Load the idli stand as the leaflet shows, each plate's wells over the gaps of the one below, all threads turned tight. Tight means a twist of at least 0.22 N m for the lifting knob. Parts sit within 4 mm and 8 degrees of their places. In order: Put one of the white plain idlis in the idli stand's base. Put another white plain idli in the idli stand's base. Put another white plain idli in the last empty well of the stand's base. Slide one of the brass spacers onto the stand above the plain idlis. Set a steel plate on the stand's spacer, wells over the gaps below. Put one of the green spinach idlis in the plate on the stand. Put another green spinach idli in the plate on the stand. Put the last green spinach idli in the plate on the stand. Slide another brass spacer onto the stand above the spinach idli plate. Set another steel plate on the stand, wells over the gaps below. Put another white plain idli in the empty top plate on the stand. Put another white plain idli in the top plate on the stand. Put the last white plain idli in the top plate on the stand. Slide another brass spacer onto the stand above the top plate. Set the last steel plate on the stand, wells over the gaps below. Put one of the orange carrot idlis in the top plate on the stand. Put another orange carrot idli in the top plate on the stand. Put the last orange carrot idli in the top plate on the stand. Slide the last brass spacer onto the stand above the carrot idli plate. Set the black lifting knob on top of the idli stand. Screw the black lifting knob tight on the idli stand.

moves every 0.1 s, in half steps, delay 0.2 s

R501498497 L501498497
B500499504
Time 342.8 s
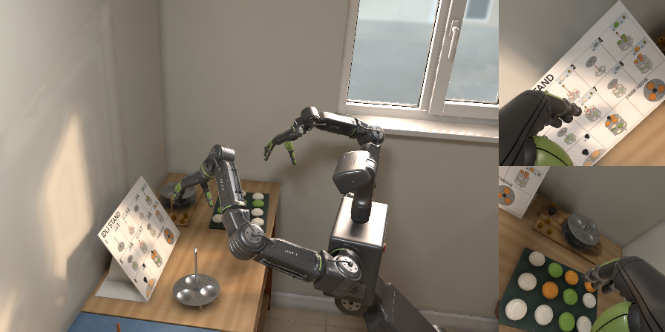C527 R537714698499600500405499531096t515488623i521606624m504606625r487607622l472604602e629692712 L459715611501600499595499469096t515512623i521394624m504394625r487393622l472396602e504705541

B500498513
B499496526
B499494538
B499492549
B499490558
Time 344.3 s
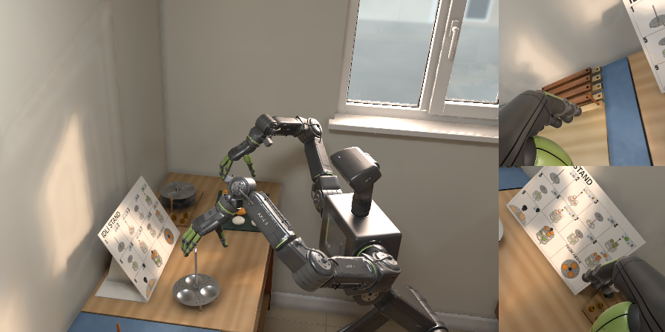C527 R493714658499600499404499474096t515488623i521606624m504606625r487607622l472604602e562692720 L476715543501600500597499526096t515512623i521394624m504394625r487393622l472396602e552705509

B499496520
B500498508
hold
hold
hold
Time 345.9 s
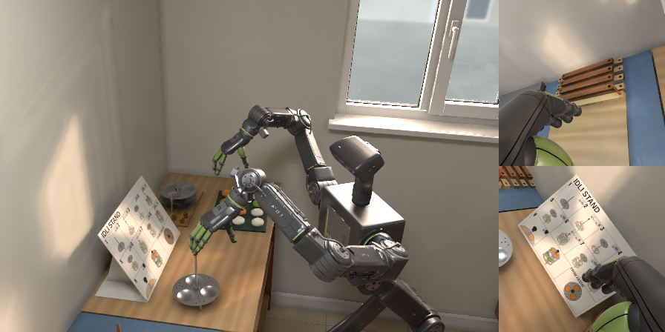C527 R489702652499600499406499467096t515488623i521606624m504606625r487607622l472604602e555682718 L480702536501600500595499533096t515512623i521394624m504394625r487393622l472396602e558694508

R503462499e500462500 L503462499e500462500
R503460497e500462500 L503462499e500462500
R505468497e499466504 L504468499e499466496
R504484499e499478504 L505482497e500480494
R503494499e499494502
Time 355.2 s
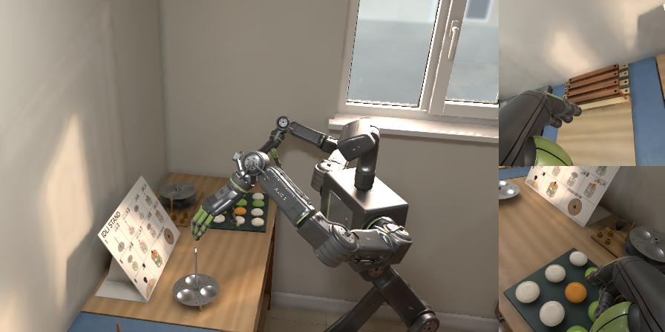C527 R527746735514591460406500467072t515488623i515605624m506544575r490540567l479539559e607720731 L483691534501600500595499533096t515512623i521394624m504394625r487393622l472396602e560681506

R464586555t500506501i500496501 L571498452
R467582550t500514501i500486501m501500498r500501498l500500499 L568500455
R475566537t500504500i500496500m501500500r500500499l500500501 L554500465
R484544524t500514500i500486500m500500499r500500499l500500499 L534500475
R491520513t500498499i500503499m500500501r500500501l500500501 L517500487
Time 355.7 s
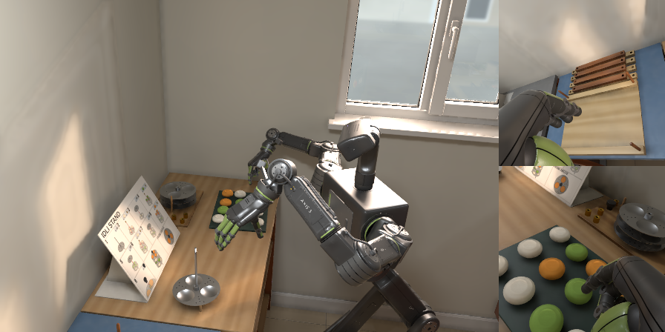C527 R518768748514590459406500466044t515506625i515587626m506544573r490540565l479539559e594724735 L500691523501600500594499533096t515512623i521394624m504394625r487393622l472396602e572685493

hold
L501498498
L501498498
hold
hold
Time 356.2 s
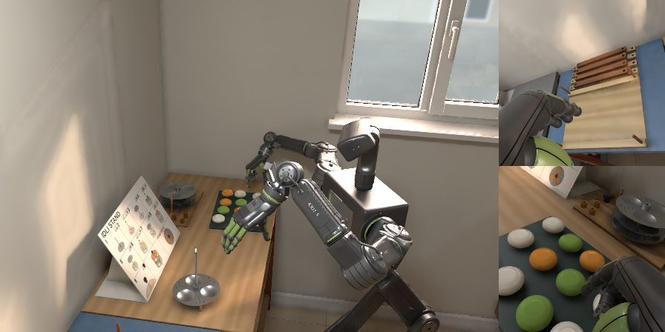C527 R516772751514591460406500466045t515506624i515588625m506544574r490540566l479539560e589726735 L503691521501600500595499533096t515512623i521394624m504394625r487393622l472396602e576686490

hold
L501498496
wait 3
R506516498 L501500498
R510536499
R508552500
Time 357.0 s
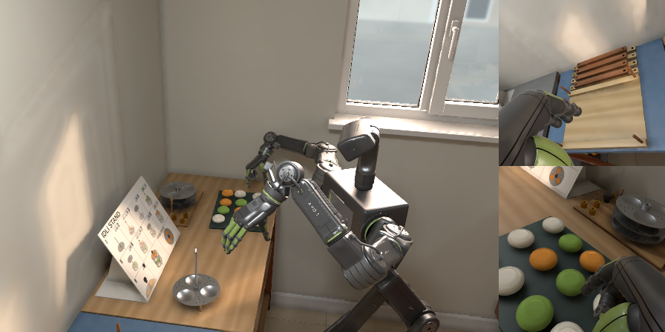C527 R516772751514591460406500466045t515506624i515588625m506544574r490540566l479539560e589726735 L503690521501600500595499533096t515512623i521394624m504394625r487393622l472396602e576686490

R506560498500500500500t500505500i500494500
R504548499i500495500m500500499r500500499l500500499
R502530499i500495500m500499500r499500500
R499514498t500504500i500495500
Rt500504500i500495500
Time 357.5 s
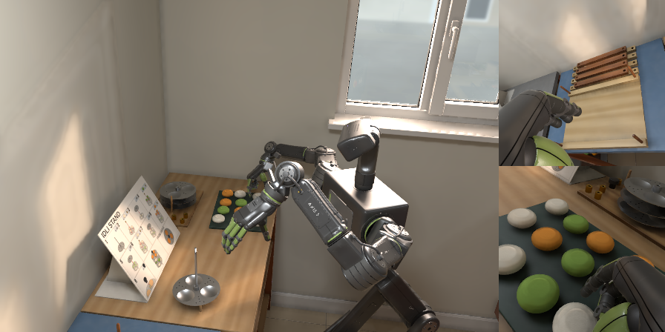C527 R518786751514590460406500466040t515509624i515584625m506544574r490540566l479539560e589730735 L503690521501600500595499533096t515512623i521394624m504394625r487393622l472396602e576686490

Ri500495500
Rt500504500i500495500m500501500r501500500
Rt500499500i499500500
Rt500504500i500496500m500500499r500500499
Rt500505500i500495500m500500497r500500497l501500497
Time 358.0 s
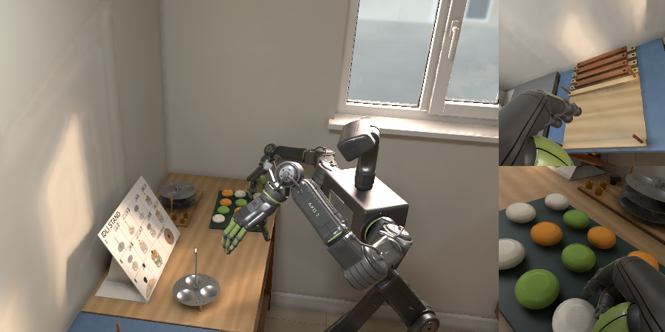C527 R517788751514591460406500466032t515513624i515578625m506543574r490540566l478539559e588731734 L503691521501600500595499533096t515512623i521394624m504394625r487393622l472396602e576686490

Rt501507500i501494500
Ri501494499m500500497r500500497
Rt500507499i501494499m500500497r500500497l500500498
Rm500500497
Rm500500497r500501498l500501498
R501494498
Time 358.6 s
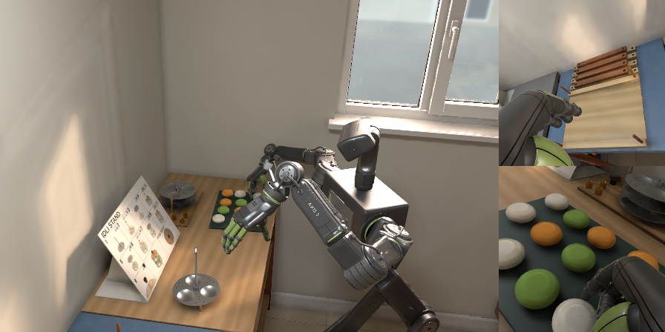C527 R518788751514591460406500466031t515514625i515576625m506544570r490540562l479539556e588731734 L503691521501600500595499533096t515512623i521394624m504394625r487393622l472396602e576686490

R495478497
R486458489m500500499r499501499
R467444466500502500500
R450440438
R444450410500504500500
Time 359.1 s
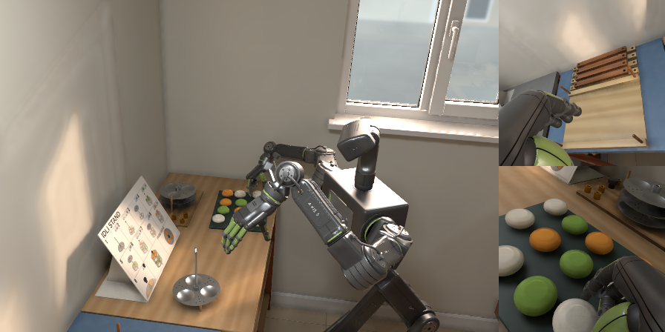C527 R515782749514591460406500467030t515515624i515577625m507544567r490541560l479540554e589728735 L503690521501600500595499533096t515512623i521394624m504394625r487393622l472396602e576686490

R447464393500506500500
R451474385498508501500
R456480382498508501500e498498501
R460486380501508502500
R461488378501508502500
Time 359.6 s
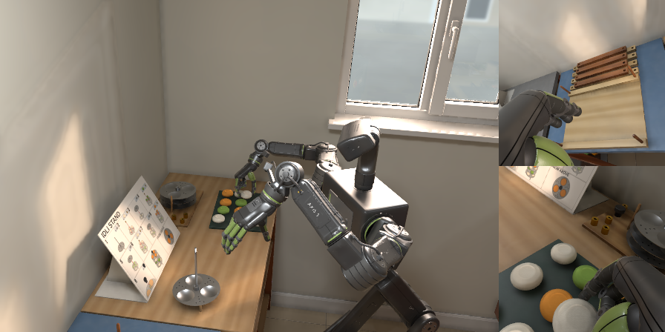C527 R502772726513590459404501471030t515515624i515577625m507544567r490541560l479540554e590725735 L503691521501600500595499533096t515512623i521394624m504394625r487393622l472396602e576686490

R463492377498510501500
R465494377498510501500
R465496377498510501500e441480505
R467496376498510501500e428482503 Le504492501
R467498376500510500500e413484497
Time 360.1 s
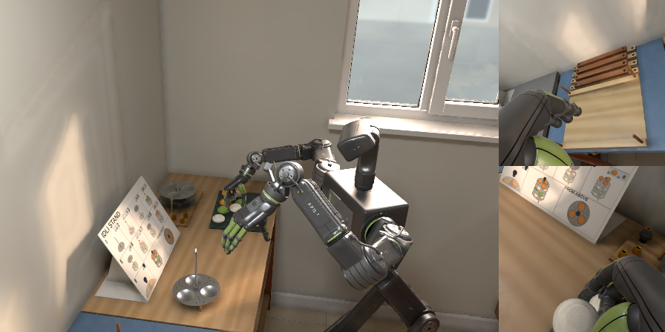C527 R491770692509591459402500478030t515515624i515577625m507544567r490541560l479540554e582720737 L503691521501600500595499533096t515512623i521394624m504394625r487393622l472396602e576686490

R468500378500510500500
R468500378498510501500
R468502378500510500500
R465502377500510500500
R464504379500510500500
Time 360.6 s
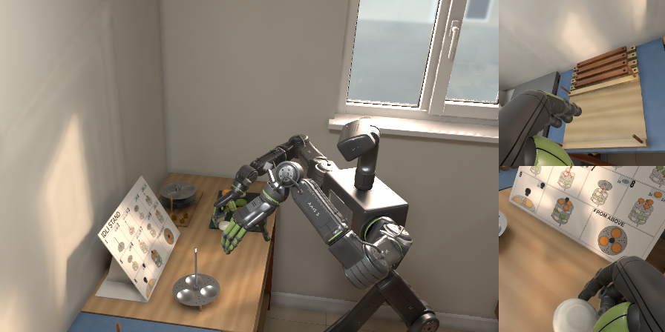C527 R480770655506591458401501487030t515515624i515577625m507544567r490541560l479540554e550714732 L503691521501600500595499533096t515512623i521394624m504394625r487393622l472396602e576685490

R464506379498510501500
R464506379499510502500
R461506382501508502500e395498400
R459508383500508500500e408498394
R458508394e425504397
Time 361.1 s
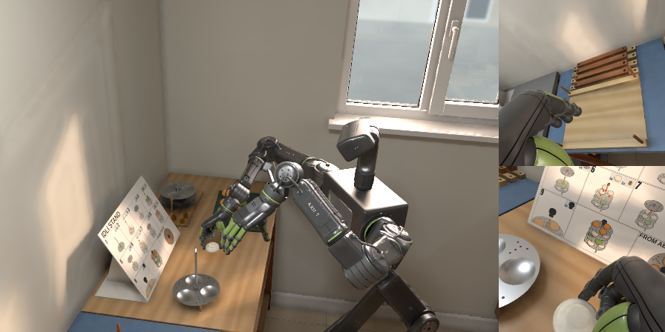C527 R470772625502590458400500495030t515515624i515577625m507544567r490541560l479540554e523713716 L503691521501600500595499533096t515512623i521394624m504394625r487393622l472396602e576685490

R462508407500506500500e443506408
R472504433t502506500
R482502460
R491498484
R499498498499500502500
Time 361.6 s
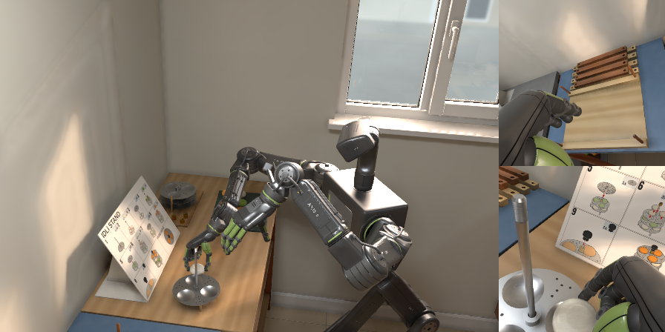C527 R460775598501591458400501500030t515515624i515577625m507544567r490541560l479540554e505713690 L503691520501600500595499533096t515512623i521394624m504394625r487393622l472396602e576685490

hold
hold
hold
Rt499506499i500494499
hold
R501498504
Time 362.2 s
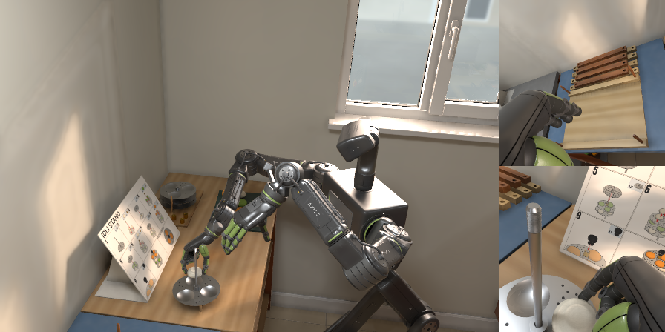C527 R458775595500590457400500500030t516515625i515576625m507544567r490541560l479540554e504714688 L503691520501600500595499533096t515512623i521394624m504394625r487393622l472396602e577685490

hold
hold
hold
R500514500
R496530501
R499532502
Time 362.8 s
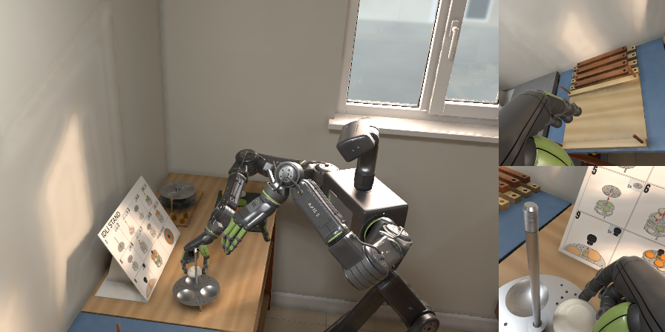C527 R458775596500590457400500500030t515515624i515576625m507544567r490541560l479540554e504714688 L503691520501600500595499533096t515512623i521394624m504394625r487393622l472396602e576685490

R501524502t500505500i500495500
R502514501t500502500i500498500
Rt500499500i500501500
Rt500497500i500503500
Rt500495500i500505500
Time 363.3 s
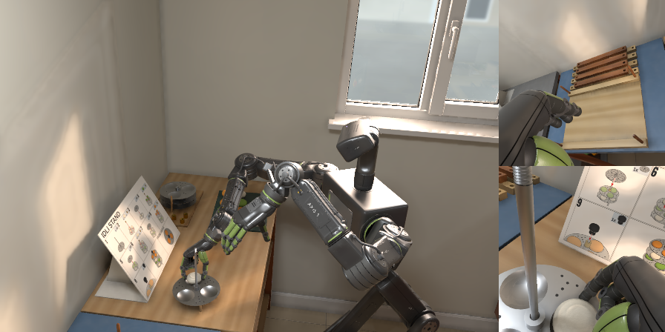C527 R457783596500590457400500500031t515514624i515577625m507544567r490541560l479540554e504718687 L503691520501600500595499533096t515512623i521394624m504394625r487393622l472396602e576685490

Rt500492500i500509500m500500503r500500502l500500502
Rt500495500i500507500m500500505r500498503
Rm500500506r500498504
Rl500500502
Rm500500503r500500502
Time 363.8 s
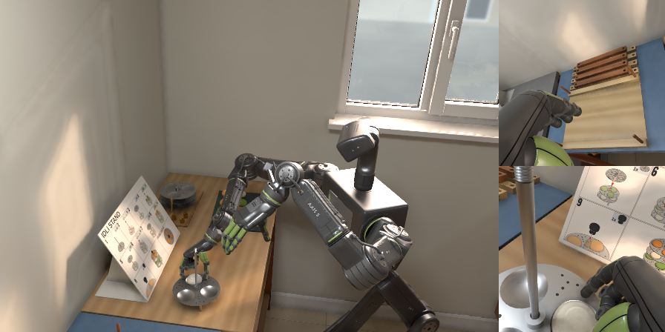C527 R457783596500590457400500500043t515507624i515586625m507544569r490541561l478540555e504718687 L503691520501600500595499533096t515512623i521394624m504394625r487393622l472396602e576685490

Rt500501500r500500502l500500502
hold
Rr500501501
R501494502r500501501l501499501
R503482511502500499500
R506468527504502499500t500498500i500502500e508474519 Le498502501
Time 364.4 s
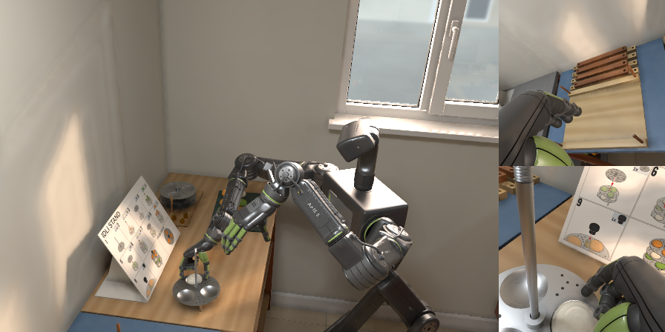C527 R457783596500590457400500500043t515507624i515587625m506544574r490540565l478540558e504718687 L503691520501600500595499533096t515512623i521394624m504394625r487393622l472396602e576685490

R510458553508504500500l500499501e516466539
R514458581515506500500e529468554
R520466601519508501500e534472559
R523478610523510499500e539478559
R521488613527512498500
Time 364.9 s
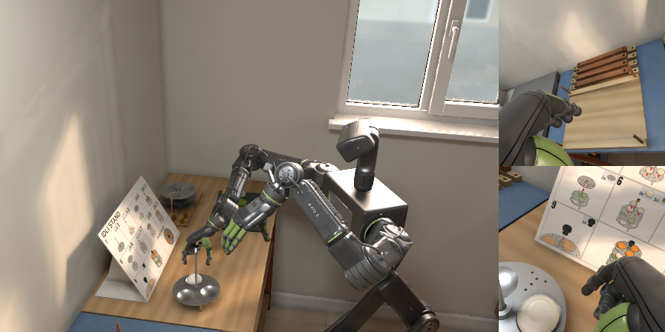C527 R459774611498594465400500504045t515506624i515588625m506544574r490540566l478539560e508712696 L503691520501600500595499533096t515512623i521394624m504394625r487393622l472396602e576685490

R522500615530512495500
R521504613530512495500
R521506613532514495500
R521510613532514495500
R519512611531512493500
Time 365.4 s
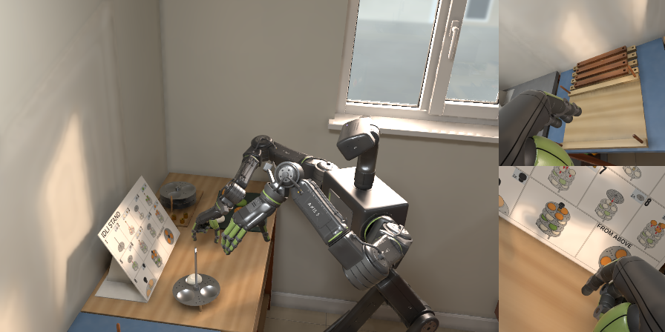C527 R465773643499599490401500516045t515506624i515588625m506544574r490540566l478539560e520708712 L503691521501600500595499533096t515512623i521394624m504394625r487393622l472396602e577685490

R519512611529512493500
R519510613529512493500
R519510613527512492500
R518508609523512493500
R516506602519510494500
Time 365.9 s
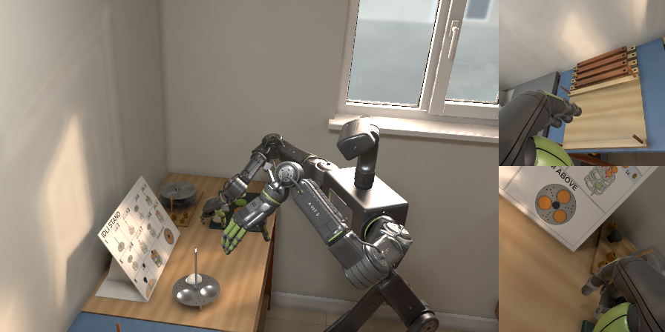C527 R470777676506598518404500528045t515506624i515588625m506544574r490540566l478539560e531711722 L503691521501600500595499533096t515512623i521394624m504394625r487393622l472396602e577685490

R514504588515506495500
R510502562511504497500
R507498538
R505496517504502501500
hold
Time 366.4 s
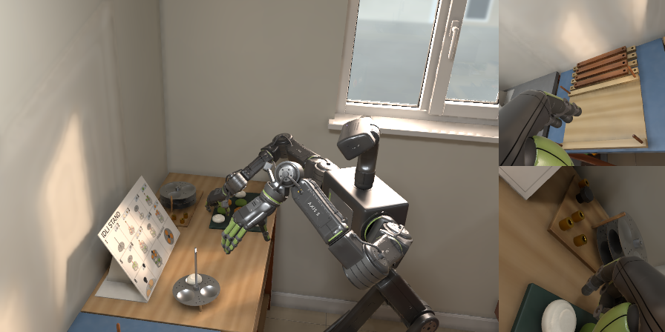C527 R474779699512594531406501534045t515506624i515588625m506544574r490540566l478539560e543713729 L503691521501600500595499533096t515512623i521394624m504394625r487393622l472396602e576685490

R501498498500500500500
R501498498
R501500498
R501518496
R500536494t500505500i500495500
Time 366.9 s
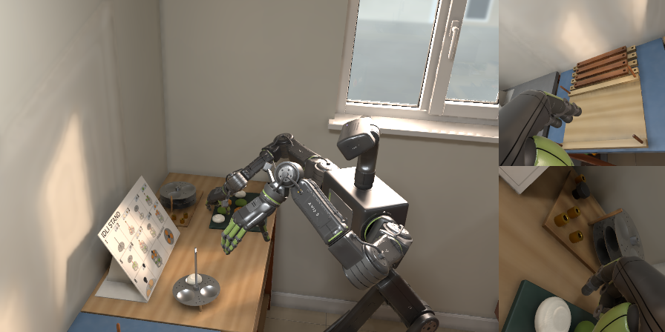C527 R474779701512594532406500535045t515506624i515588625m506544574r490540566l478539560e544713730 L503691521501600500595499533096t515512623i521394624m504394625r487393622l472396602e576685490

R501538496
R501530498i500495500
R501516498t500504500i500495500
Rt500504500i500495500
Ri500495500
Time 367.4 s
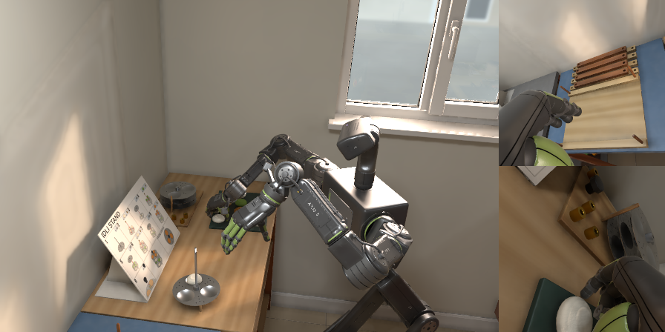C527 R474787700512594532406500535038t515510624i515583625m506544574r490540566l478539560e541714728 L503691521501600500595499533096t515512623i521394624m504394625r487393622l472396602e576685490

Rt500503500i500495500
Rt500504500i500495500
R502498499t501502500i501497500
Rt501505499i501495499m500500497r500500497l501501498
hold
Rt500507499i500494499m500500497r500500497l501500497
Rm500500497r500500497l500500498
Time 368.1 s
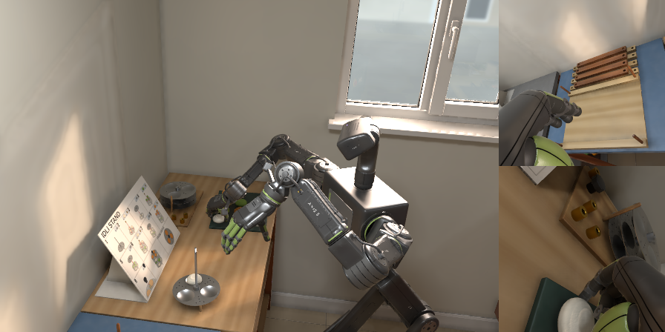C527 R473788700512594532406500535031t515514624i515577625m507544573r490540565l479539559e541714728 L503691521501600500595499533096t515512623i521394624m504394625r487393622l472396602e576685490

Rt500506500m500500497l500500498
Rm500500497r500500497l500500498
hold
Rm500501498r500501498l500501498
R501496498
hold
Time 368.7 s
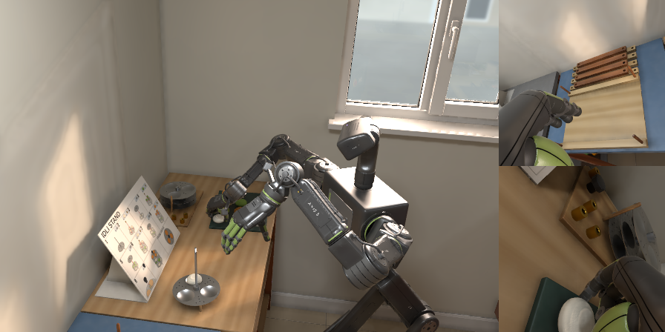C527 R474788700512594532406500535030t515515624i515577625m507544568r490540560l478539555e541714728 L503691521501600500595499533096t515512623i521394624m504394625r487393622l472396602e576685490

R503496497
hold
hold
R502496499
R499486498
R499466496
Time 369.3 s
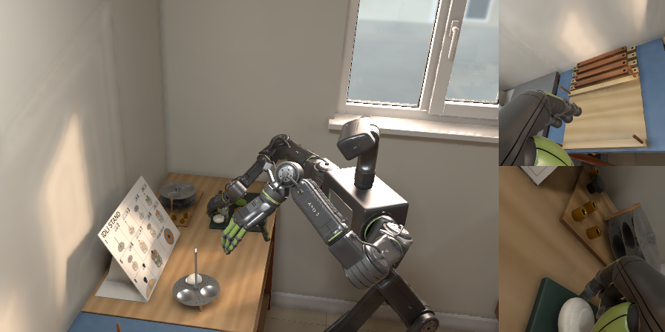C527 R474787700512594532406500535031t515515624i515577625m507545566r490541559l478540554e541714728 L503691521501600500595499533096t515512623i521394624m504394625r487393622l472396602e576685490

R488444487
R470424469
R453420447
R438428427
R432440412e413468434
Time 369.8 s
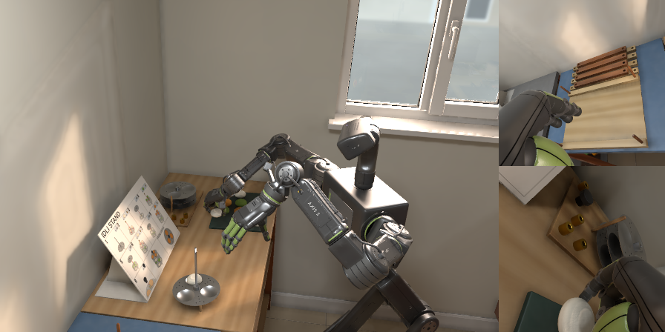C527 R470776697512594531406500535031t515515624i515577625m507545566r490541559l478540554e539712727 L503691521501600500595499533096t515512623i521394624m504394625r487393622l472396602e576685490

R433450401502498499500e412466422
R437460396502496501500
R442470390501494502500
R448476388501490502500
R453480385500488500500
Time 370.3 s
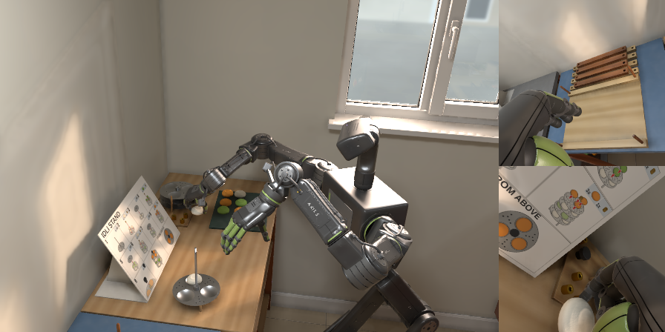C527 R450761669512594532406500533031t515515624i515577625m507545566r490541559l478540554e513705703 L503691521501600500595499533096t515512623i521394624m504394625r487393622l472396602e577685490

R458484381498488501500e451490398
R466486379499486502500e461488399
R472490379501486502500
R477496375500486500500
R485498373499484502500
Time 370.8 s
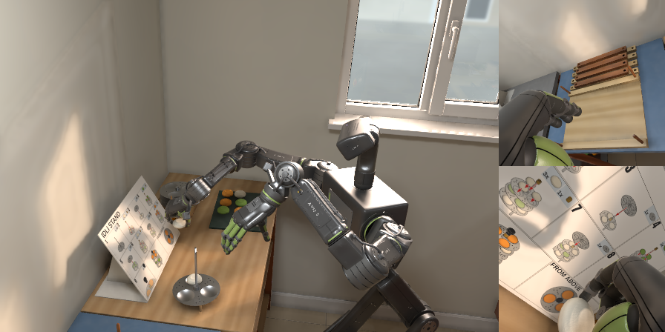C527 R439757640508594533403500523031t515515624i515577625m507545566r490541559l478540554e502702681 L503691520501600500595499533096t515512623i521394624m504394625r487393622l472396602e577685490

R494504375499484502500
R503508376501486502500e500510389
R513514377501488502500t499505500i501494500r500501500e507514385
R525522380498488501500e516516395
R539536388498488501500
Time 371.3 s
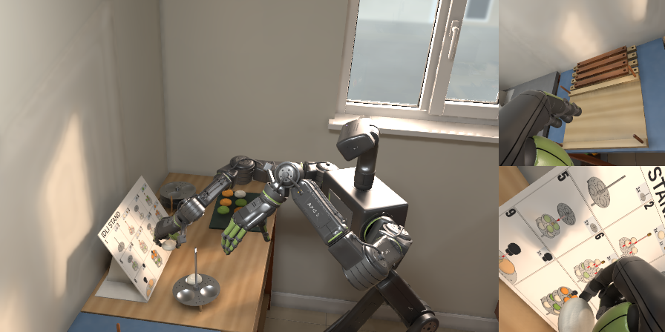C527 R435758605504594534400500510031t515515624i515577625m507545566r490541559l478540554e499705651 L503691520501600500595499533096t515512623i521394624m504394625r487393622l472396602e577684490

R552542409499492502500
R564552435498494501500
R560552463
R545540489
R527524500
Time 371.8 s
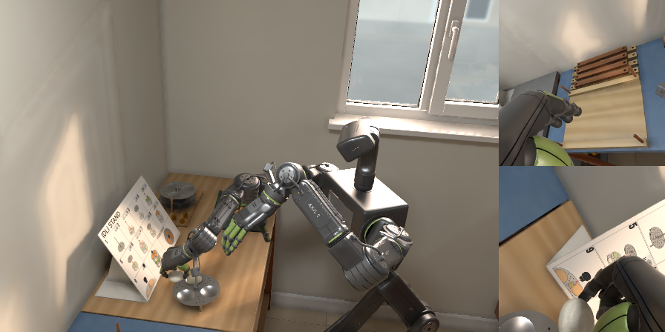C527 R446769577500594534400500501031t514514625i515576625m507545566r490542559l478540554e503711630 L503691520501600500595499533096t515512623i521394624m504394625r487393622l472396602e577685490

hold
hold
hold
hold
Rt501506499
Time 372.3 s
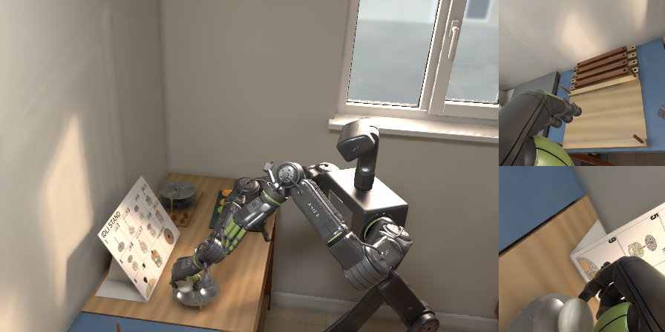C527 R452775575500594534400500500031t514514625i515576625m507545566r490542559l478540554e503714630 L503691520501600500595499533096t515512623i521394624m504394625r487393622l472396602e577685490

R500498506
hold
R502498506
hold
hold
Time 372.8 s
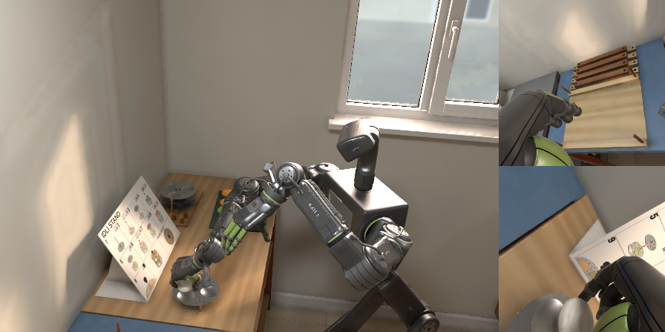C527 R452775575500594534400500500031t515515624i515576626m507545566r490542559l478540554e503714630 L503691520501600500595499533096t515512623i521394624m504394625r487393622l472396602e577685490

R503514497
R505530494
R503534497
R502526499t500504500i500496500
R503512503t500501500i500499500
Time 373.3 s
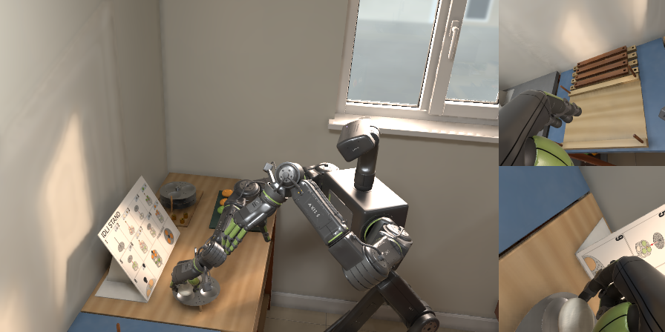C527 R453780574501594534400500501031t515515624i515576626m507545566r490542559l478540554e503717629 L503691520501600500595499533096t515512623i521394624m504394625r487393622l472396602e577685490

R503502503t500499500i500501500
Rt500497500i500503500
Rt500495500i500505500
Rt500492500i500509500m500499503r500499503l500499502
Rt500495500i500507500m500499505r500499505l501498503
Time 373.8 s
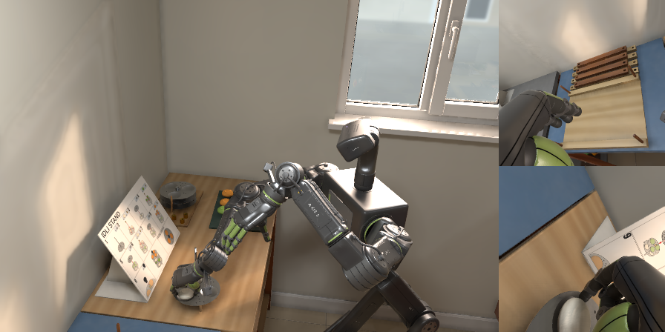C527 R453782574500594534400500501034t515512624i515579626m507545566r490542559l478540554e504719629 L503691520501600500595499533096t515512623i521394624m504394625r487393622l472396602e576685490

Rt500498500m500500505l501498503
Rm500500504r500499503l501499502
Rm500500503r500500502l500500502
Rr500500502
hold
Rl500501501
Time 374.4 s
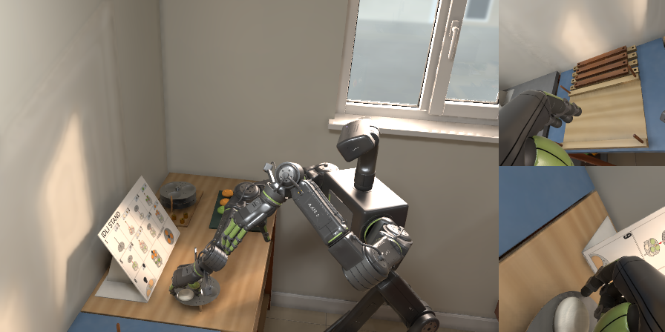C527 R453782574500594534400500500043t515507624i515587626m507544573r490540565l479538558e504719629 L503691520501600500595499533096t515512623i521394624m504394625r487393622l472396602e576685490

R501494504
R497478503
R489456503t500498500i500502500e500472494
R470430511
R451412519
R438410537
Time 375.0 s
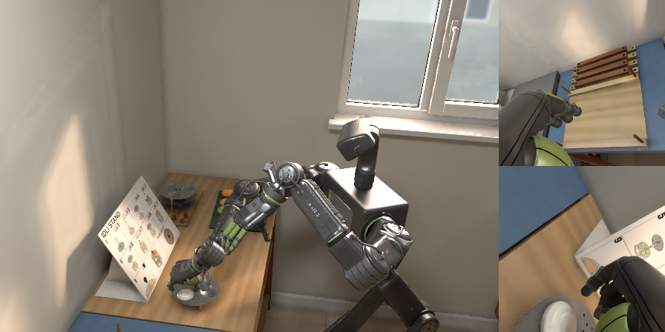C527 R451776574500594534400500500044t514506624i515588626m507544574r490541566l478539559e504716629 L503690520501600500595499533096t515512623i521394624m504394625r487393622l472396602e577684490

R431410556
R438424579
R448438597
R465452613501498502500e484468593
R480466623501494502500
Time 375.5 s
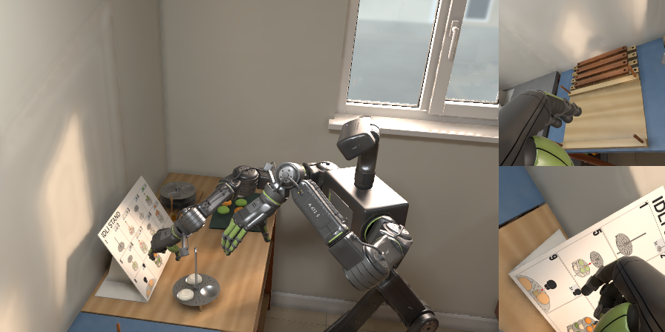C527 R434754589501594534400501501046t514505624i515588626m507544574r490541566l478539559e502705635 L503691520501600500595499533096t515512623i521394624m504394625r487393622l472396602e577684489

R497478628500490500500
R507486627499486498500
R518496628500482500500e520500636
R525502626500480500500e534500634
R533506624499478498500
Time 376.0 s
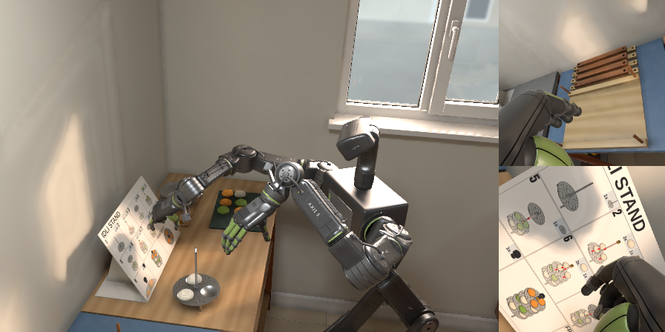C527 R430747623497594534400500491046t514505624i515588626m507544574r490541566l478539559e500700668 L503691520501600500595499533096t515512623i521394624m504394625r487393622l472396602e577685490

R537510623499476498500
R541514623500474500500
R546516620500474500500
R550518617500474500500
R552520616500472500500
